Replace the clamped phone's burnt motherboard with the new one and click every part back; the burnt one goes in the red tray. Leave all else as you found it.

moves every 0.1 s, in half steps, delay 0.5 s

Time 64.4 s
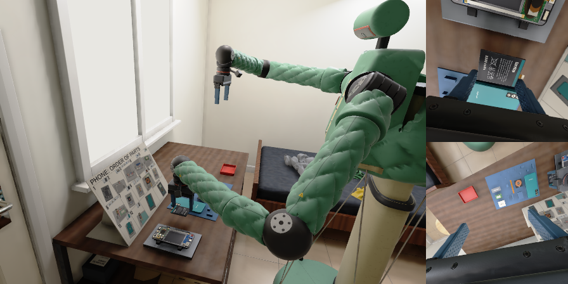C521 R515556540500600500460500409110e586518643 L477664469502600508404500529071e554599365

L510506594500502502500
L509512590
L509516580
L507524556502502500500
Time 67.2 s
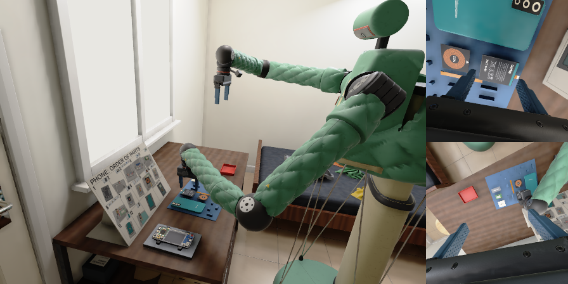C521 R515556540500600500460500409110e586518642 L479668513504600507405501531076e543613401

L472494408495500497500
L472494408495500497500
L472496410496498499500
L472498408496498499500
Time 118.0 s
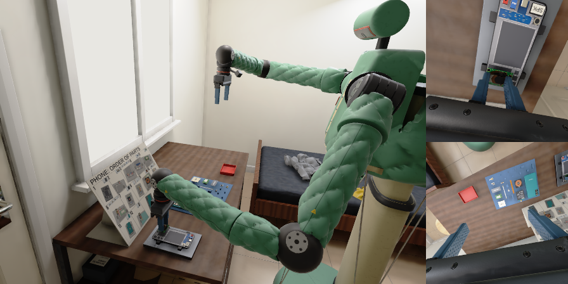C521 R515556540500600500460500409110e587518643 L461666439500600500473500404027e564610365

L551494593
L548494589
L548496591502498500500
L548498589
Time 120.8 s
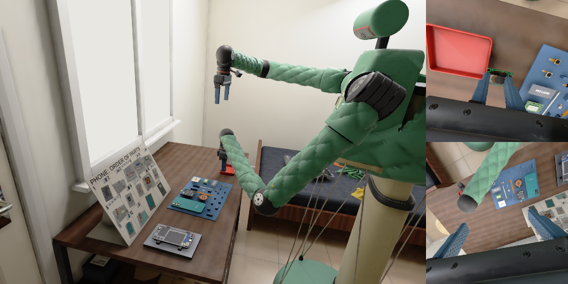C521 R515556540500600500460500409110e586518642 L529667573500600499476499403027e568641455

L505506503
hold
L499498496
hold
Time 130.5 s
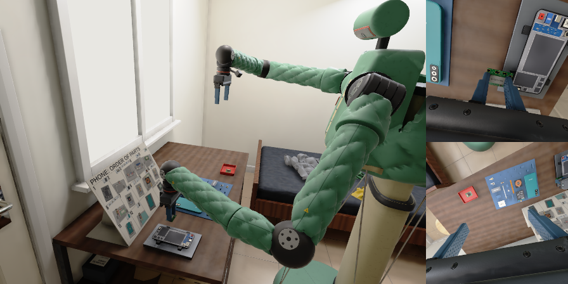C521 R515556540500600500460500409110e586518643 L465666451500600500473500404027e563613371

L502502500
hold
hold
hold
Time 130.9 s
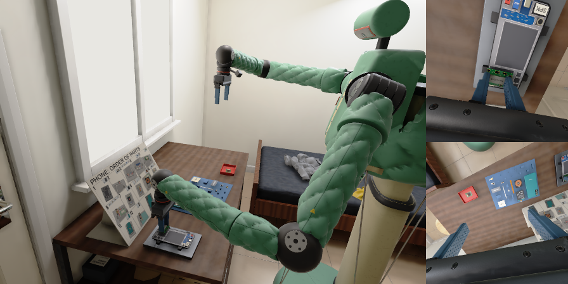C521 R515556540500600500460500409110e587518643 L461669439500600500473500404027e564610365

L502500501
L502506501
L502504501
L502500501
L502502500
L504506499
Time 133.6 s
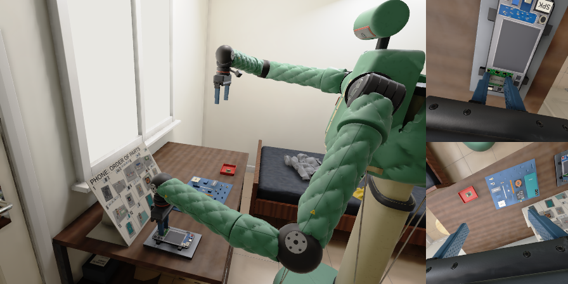C521 R515556540500600500460500409110e587518643 L461672439500600500473500404027e565611366

L502484500
L505474505
L515474529
L525480554500502500477
L534484576
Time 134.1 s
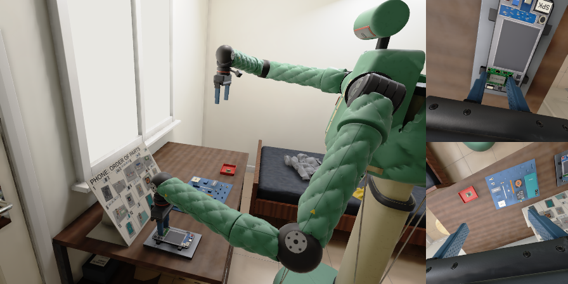C521 R515556540500600500460500409110e587518643 L461671439500600500473500404036e564610366

L538488583
L540492589
L539492587500502500500
L541494587
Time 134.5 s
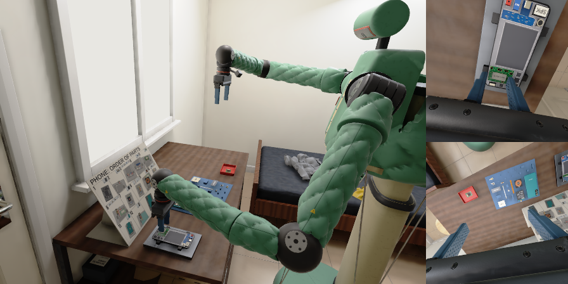C521 R515556540500600500460500409110e587518643 L462667442500600500473500404036e564610366

L541496587
L540496589
L540496589500502500500
L542498589
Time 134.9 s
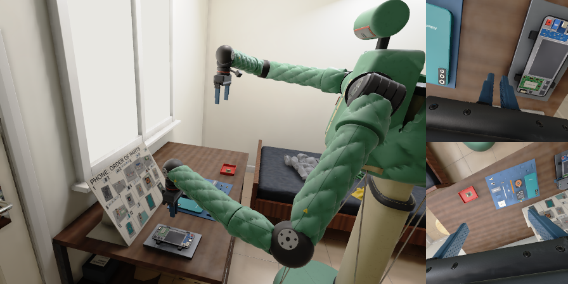C521 R515556540500600500460500409110e587518643 L469665459500600500472500404013e563615373

L542500589
L539500587
L540500591500502502500
L539502587
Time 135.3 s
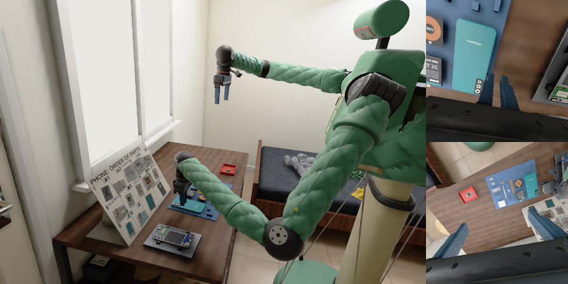C521 R515556540500600500460500409110e586518643 L477665479500600500472500404013e561621384

L539502587
L542504589
L539508587500502500500
L537514580
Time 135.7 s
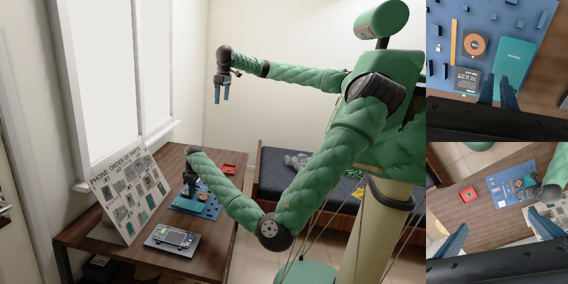C521 R515556540500600500460500409110e586518642 L486665499500600500471500404013e560627398

L534518572
L524528548e500506545
L510534518
L503526503
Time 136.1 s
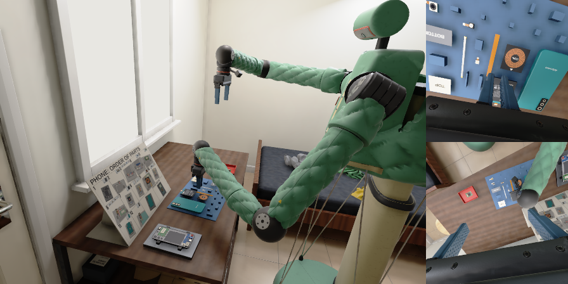C521 R515556540500600500460500409110e586518642 L494666519500600500470500405013e560632412

L502514500
hold
hold
hold
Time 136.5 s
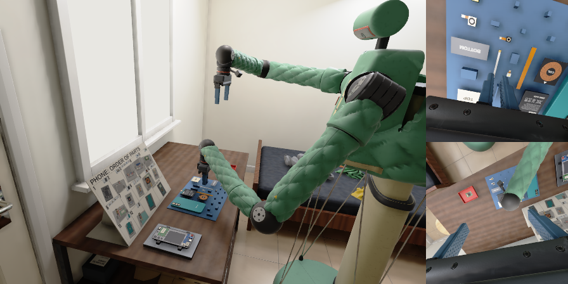C521 R515556540500600500460500409110e586518642 L500672533500600499469499405013e560635424

L502500501
L502504500
L502506500
L502506500
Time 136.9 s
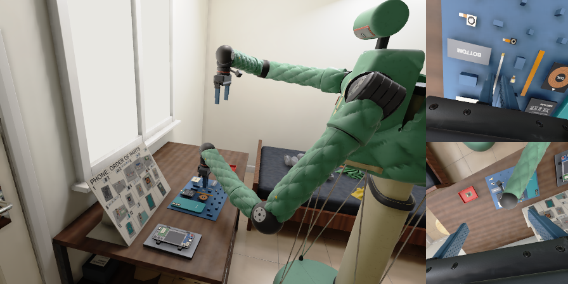C521 R515556540500600500460500409110e586518642 L500676534500600500469500405013e561635424

hold
L502500500
L502500500
hold
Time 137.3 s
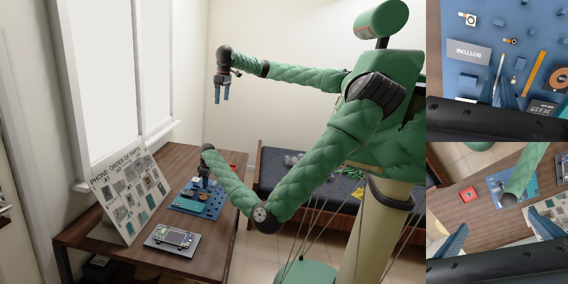C521 R515556540500600500460500409110e586518642 L500677534500600500469500405013e561636424

hold
L502498501500502500487
hold
hold
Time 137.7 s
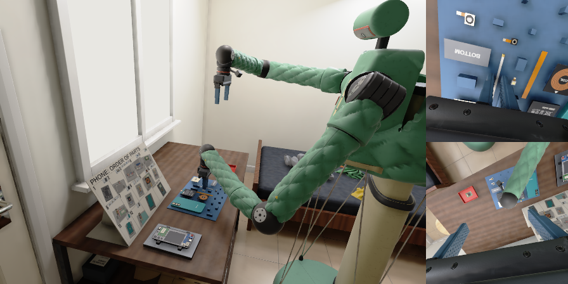C521 R515556540500600500460500409110e586518642 L500678534500600500469500405013e562636424

hold
hold
hold
L502484500
L501470498
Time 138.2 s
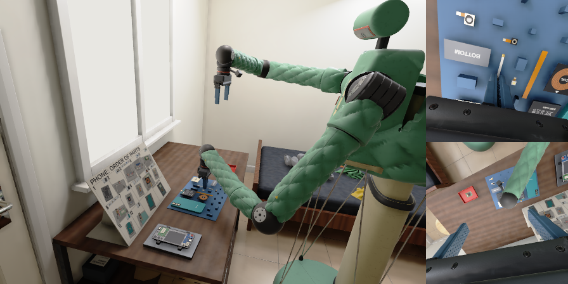C521 R515556540500600500460500409110e586518642 L500678534500600500468500405003e562636424

L499456488500498500500
L496450474
L487456444
L480472414
L477482401500498500500
L476488397
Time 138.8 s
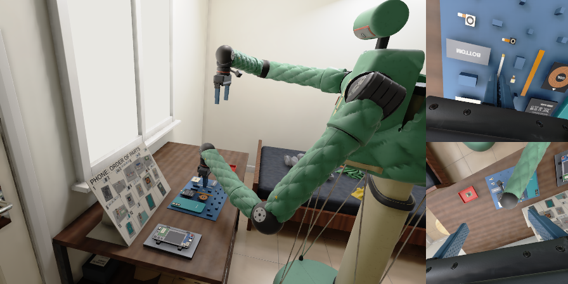C521 R515556540500600500460500409110e586518642 L500675533500600500468500405003e561635424

L475490401
L474492399
L475494403500498500500
L475496403
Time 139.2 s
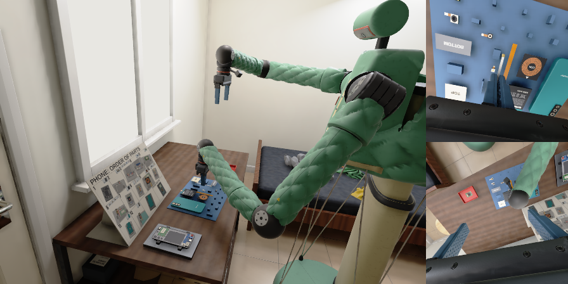C521 R515556540500600500460500409110e586518642 L497667522500600500469500405003e560633414

L476496401498498500500e503468436
L476496399
L474498399
L474500399500498500500
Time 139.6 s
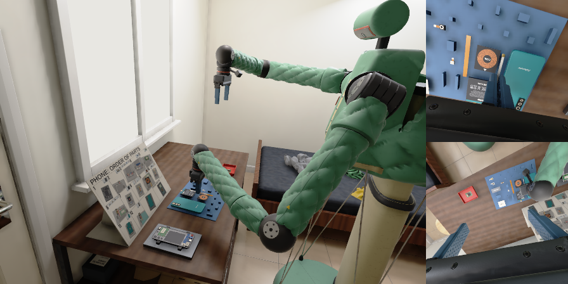C521 R515556540500600500460500409110e586518642 L491665499500600500470500405003e563628396

L476500401
L476500401
L476502409
L480506416500498500500
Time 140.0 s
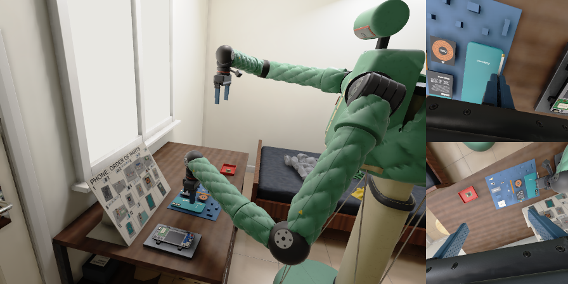C521 R515556540500600500460500409110e586518642 L486665477500600500471500404003e566621379

L485510436
L492514457
L495512481
L501508494
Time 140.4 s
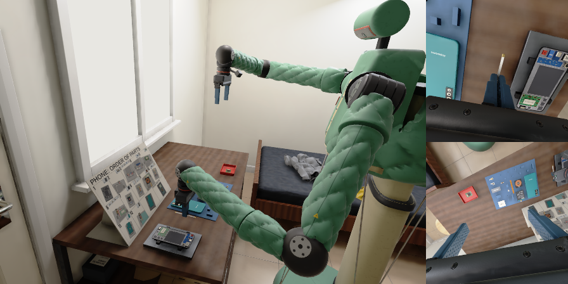C521 R515556540500600500460500409110e586518643 L480666455500600500472500404003e570614365

hold
hold
L502496501
hold
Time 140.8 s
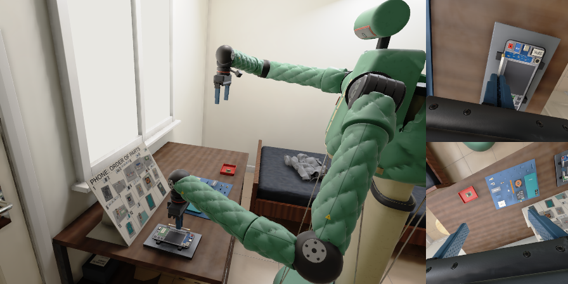C521 R515556540500600500460500409110e587518643 L476669440500600500473500404003e573609357

hold
L502500501
L502504501
L502504501
L502502501
hold
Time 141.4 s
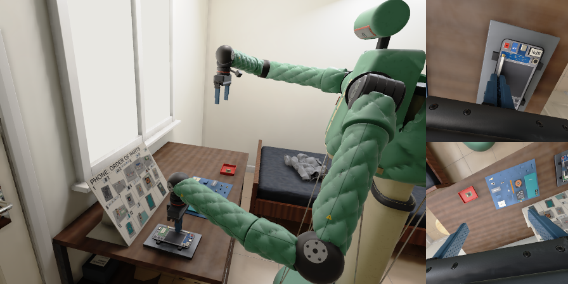C521 R515556540500600500460500409110e586518643 L476670439500600500473500404003e573609357

L504496499500500500510
hold
L502496501
hold
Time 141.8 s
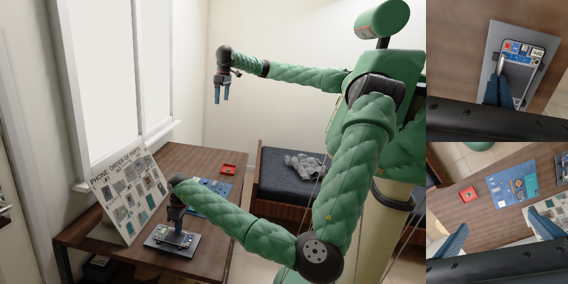C521 R515556540500600500460500409110e586518643 L476671439500600500473500404003e573610358

hold
L502490500
L504486499
L504488499
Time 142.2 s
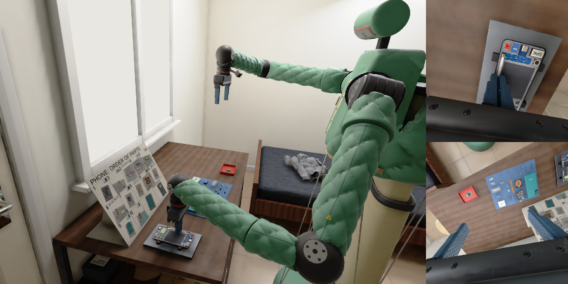C521 R515556540500600500460500409110e587518643 L476672439500600500473500404009e573610357

hold
hold
hold
L502496501500500500487
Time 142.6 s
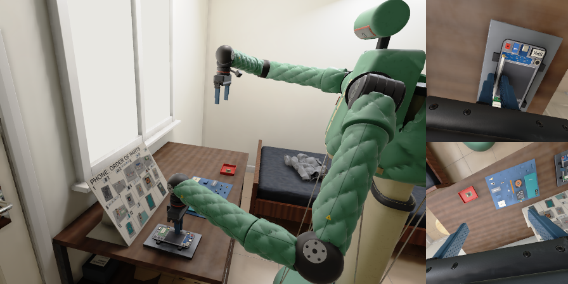C521 R515556540500600500460500409110e587518643 L476671439500600500473500404013e573610358

hold
hold
hold
L502498500
L502502500
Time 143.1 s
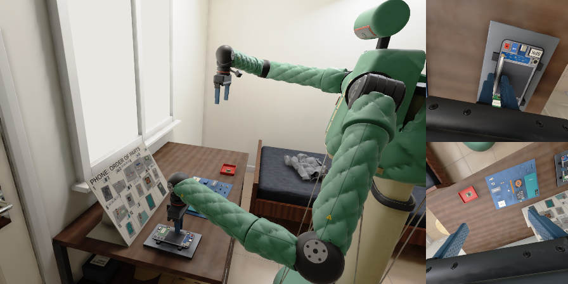C521 R515556540500600500460500409110e587518643 L476670439500600500473500404013e573609357

L502504501
L502506501
L502510501
L502514501
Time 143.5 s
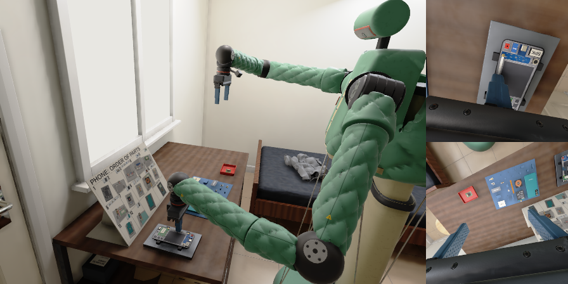C521 R515556540500600500460500409110e587518643 L476670439500600500473500404000e573609357

L502518501
L502520501
L502522501
hold
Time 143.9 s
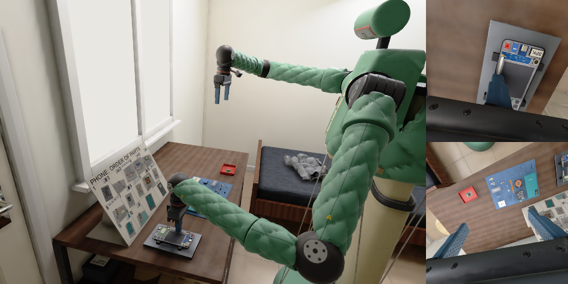C521 R515556540500600500460500409110e586518643 L476671439500600500473500404000e573609357

hold
L502508501
L502494501
L502480501
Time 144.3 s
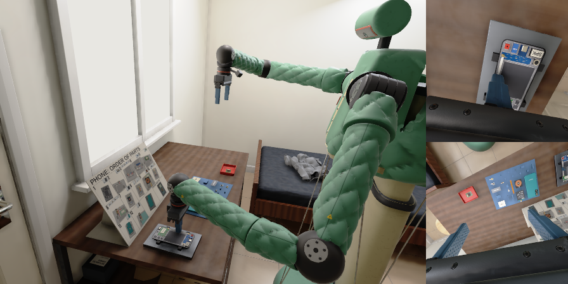C521 R515556540500600500460500409110e586518642 L476671439500600500473500404000e573610358

L506468507
L519468528499510502500
L531478552498520500515
L534486566500528500500
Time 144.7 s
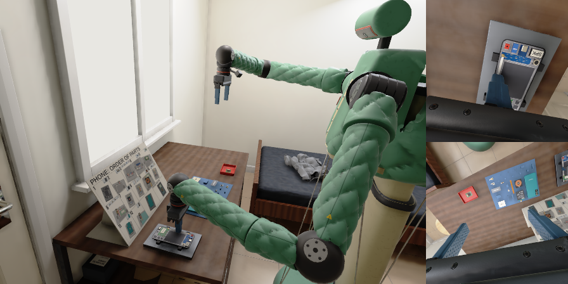C521 R514556540500600500460500409110e586518642 L476671439500600500473500404000e573610358

L533490570500534500500
L536494572500536500500
L533494570502536500500
L535494570502538500500
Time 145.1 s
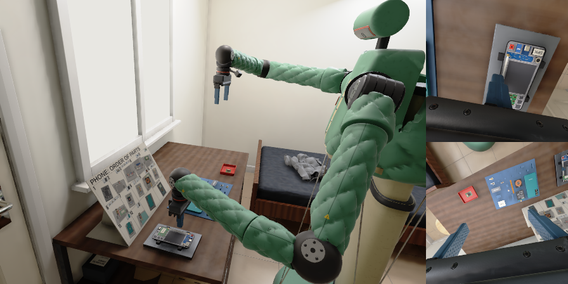C521 R515556540500600500459500409110e587518643 L478667444500600499468499405000e572609357

L535494572500538500500
L537496571500538500500
L535496570500536500500
L537498571500538500500
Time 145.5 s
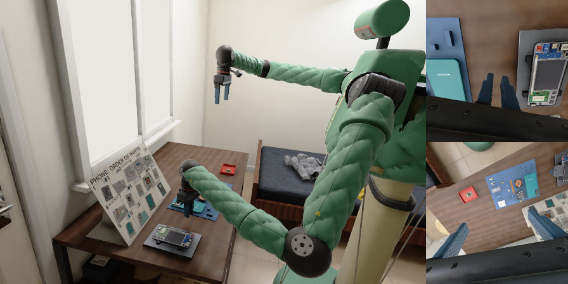C521 R515556540500600500460500409110e586518643 L485665459500600499445499417015e569611363

L536498574500538500500
L535500572500538500500
L535498570500536500500
L535500570500536500500
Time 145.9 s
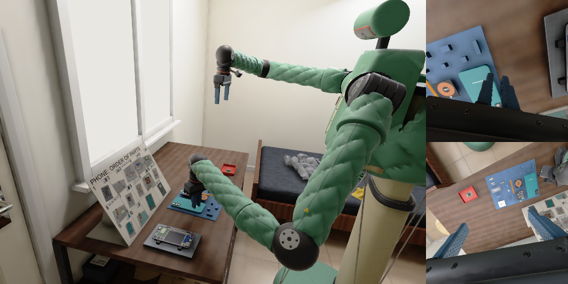C521 R515556540500600500460500409110e586518643 L492665475500600500423500436015e564613369

L535500572500536500500
L535502572500538500500
L535502570502538500500
L535504572502538500500
